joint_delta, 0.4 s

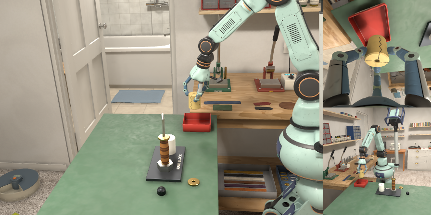R joints 4 10 118 2 29 -63, 460 -33 155, 26 -1 -96, 53 84 13, 51, tips 0 -35 146, 29 17 146, -28 16 146. Torso joints 285. Base. Camera 51 1406 765, 34 -85 -41, -94 -35 -5

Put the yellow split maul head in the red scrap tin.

R514595533497370521485t500510498i487494496m511495496 B500500500
